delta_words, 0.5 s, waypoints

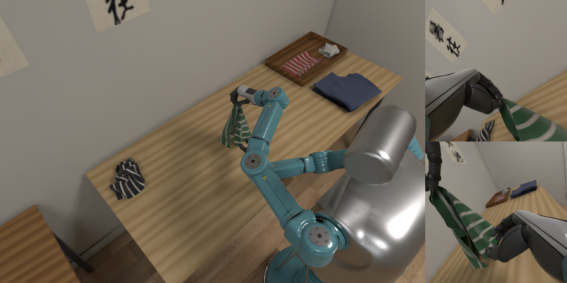R 126 1048 835, -61 37 69, 76 6 64, 28, tips 15 25 124, 21 68 126, 4 68 125. L 92 878 925, -37 89 26, 72 45 -53, 0, tips 14 -43 123, 20 -56 125, 4 -54 124. Base. Camera 1223, -1 78 63, 100 2 0

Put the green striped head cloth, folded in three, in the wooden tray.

R left 18 down 14 away 23 tipaway 0 open 1t500500500i500500500m500500500 L right 0t502486494i500512495m500503499 B500500500
